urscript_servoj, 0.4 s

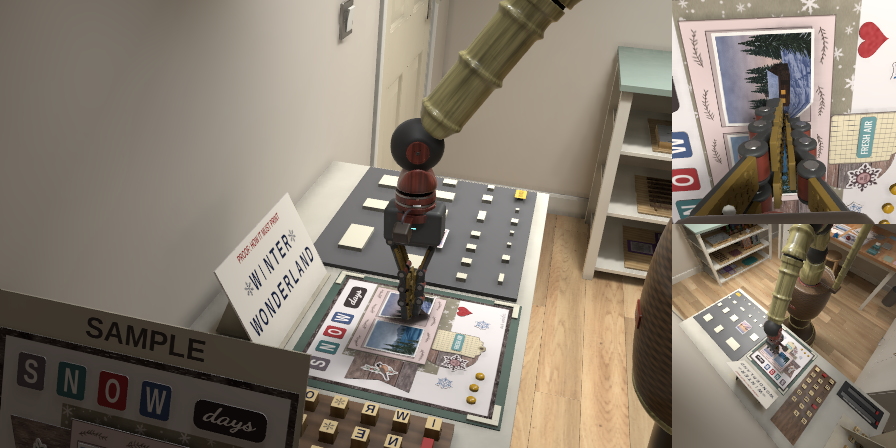R joints -17 28 32 85 6 37 103, 581 191 39, -6 5 -100, -100 0 6, 0. Torso joints 234. Base. Camera 415 1258 729, 24 -86 -45, -96 -29 4
servoj([-0.3035, 0.4922, 0.5581, 1.4899, 0.1051, 0.6438, 1.7944])
rq_move(254)
set_torso([0.234])
set_base([0.000, 0.000, 0.0000])

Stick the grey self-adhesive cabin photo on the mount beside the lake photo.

servoj([-0.3038, 0.4996, 0.5652, 1.4899, 0.1066, 0.6265, 1.7921])
rq_move(255)
set_base([0.000, 0.000, -0.0002])
